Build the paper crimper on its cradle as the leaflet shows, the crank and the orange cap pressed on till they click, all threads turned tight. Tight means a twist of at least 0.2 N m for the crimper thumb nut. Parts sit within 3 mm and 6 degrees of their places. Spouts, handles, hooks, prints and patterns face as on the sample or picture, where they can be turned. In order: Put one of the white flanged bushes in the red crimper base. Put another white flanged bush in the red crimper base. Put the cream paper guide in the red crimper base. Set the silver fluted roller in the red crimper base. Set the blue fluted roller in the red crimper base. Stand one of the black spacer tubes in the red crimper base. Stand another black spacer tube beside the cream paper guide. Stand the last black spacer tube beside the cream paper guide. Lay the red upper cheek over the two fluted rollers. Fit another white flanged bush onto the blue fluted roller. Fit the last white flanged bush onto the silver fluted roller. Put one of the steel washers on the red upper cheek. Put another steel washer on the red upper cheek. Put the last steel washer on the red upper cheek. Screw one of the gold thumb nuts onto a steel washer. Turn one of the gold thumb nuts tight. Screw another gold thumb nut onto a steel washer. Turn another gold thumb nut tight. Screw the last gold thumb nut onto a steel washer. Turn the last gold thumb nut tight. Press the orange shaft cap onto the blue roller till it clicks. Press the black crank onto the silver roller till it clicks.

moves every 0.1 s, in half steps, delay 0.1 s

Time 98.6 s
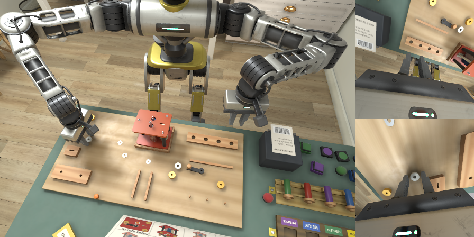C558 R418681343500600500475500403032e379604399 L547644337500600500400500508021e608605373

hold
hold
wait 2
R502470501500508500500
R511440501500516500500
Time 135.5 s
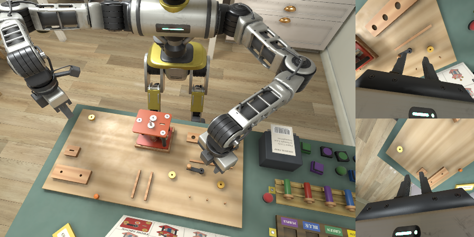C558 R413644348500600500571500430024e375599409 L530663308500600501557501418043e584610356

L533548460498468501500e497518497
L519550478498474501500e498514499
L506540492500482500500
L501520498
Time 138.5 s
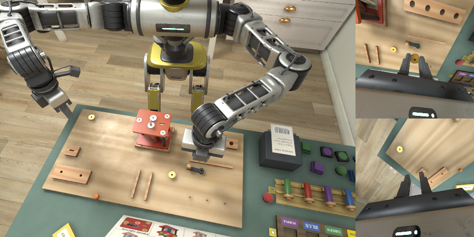C558 R413644348500600500571500430024e375599409 L514654316501600500599499484022e574604353

L418464558501464502500e450474493
L418464558501466502500
L418464556500466500500
L418464556500464500500
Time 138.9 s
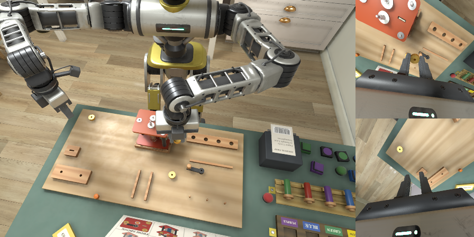C558 R413644348500600500571500430024e376599409 L499647326500600500600500506022e566600352

L418464558500464500500
L418466558501466502500
L422470555501466502500
L432490548500464500500e439480513
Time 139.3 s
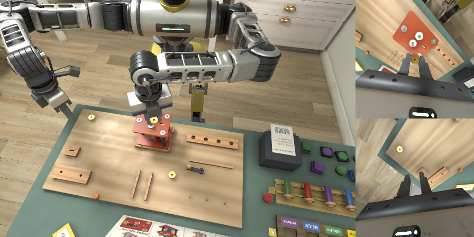C558 R413644348500600500571500430024e376599409 L481639339500600500595500532022e551595353

L446512538500464500500e453492509
L467534522501470502500e473510501
L484544511501478502500e491518496
L497532503e497512497
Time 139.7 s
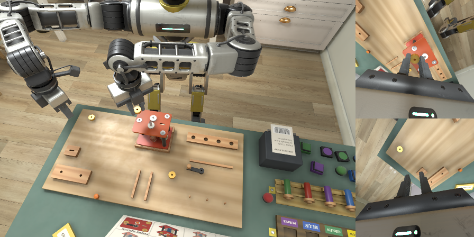C558 R413644348500600500571500430024e376599409 L469642347500600500583500556022e541594354

hold
hold
hold
hold
L500510500
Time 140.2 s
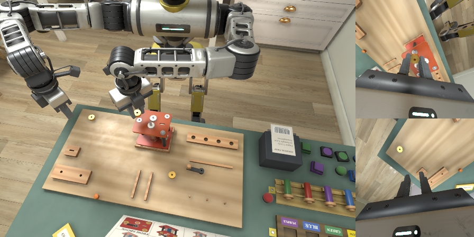C558 R413644348500600500571500430024e376599409 L469645347500600500582500558022e541594354

L500520500
L500526500
L498522501
L500516500
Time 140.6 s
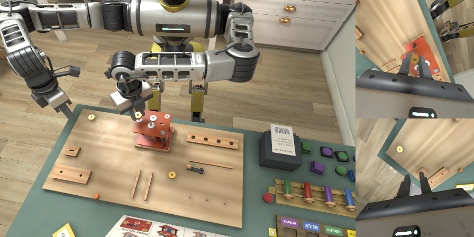C558 R413644348500600500571500430024e376599409 L469649347499600500581500558022e541596354

L500510500
L500510500
L500510500
hold
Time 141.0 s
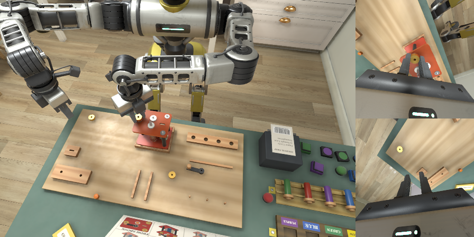C558 R413644348500600500571500430024e376599409 L469652347500600500582500558022e541598353

hold
L500502500500542500500
L500502500500586500500
L500502500500606500500e498508499
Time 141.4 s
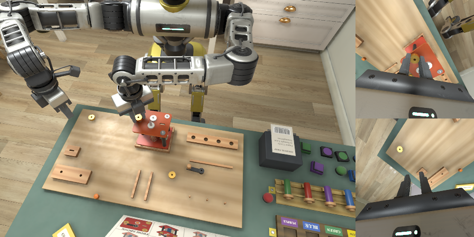C558 R413644348500600500571500430024e376599409 L469652347500600500592500540022e541599353

L500502500500608500500
L500502500500608500500
L500502500500606500500
L500502500500606500500e502506499
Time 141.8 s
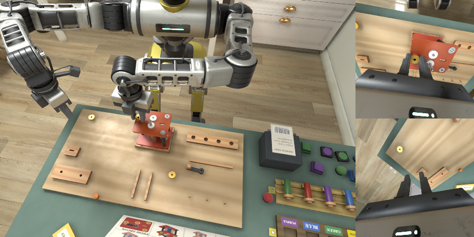C558 R413644348500600500571500430024e376599409 L469652347500600501593500464022e541601353

L500502500500608500500
L500502500498608501500
L500502500498606501500
L500502500500606500500e502504499
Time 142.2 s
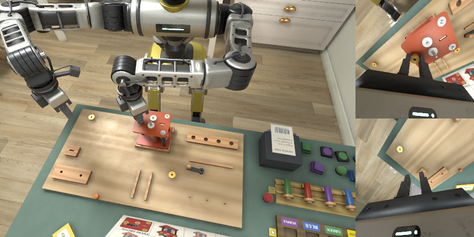C558 R413644348500600500571500430024e376599409 L469652347500600500540500408022e541603353

L500502500500606500500
L500502500500608500500
L500502500500608500500
L500502500500606500500e502506499
